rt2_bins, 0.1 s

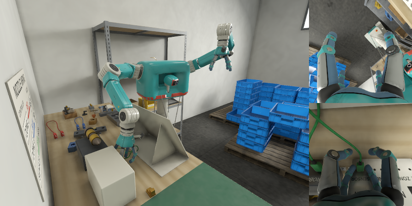R 517 -514 48, 4 -20 -98, 81 -56 15, 45, tips 0 -33 124, 33 0 124, 0 25 121, -26 0 121. L 466 130 433, 0 0 -100, 0 -100 0, 126, tips 0 73 123, 73 0 123, 0 -73 123, -73 0 123. Base. Camera 1104 -652 510, -85 44 -30, 46 89 -1

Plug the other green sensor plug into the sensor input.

0 128 128 128 128 128 128 144 128 127 128 128 128 128 128 129 129 127 128 128 128 128 128 128 128 128 0 128 128 128 128 128 128 128 128 128 128 128 128 128 128 128
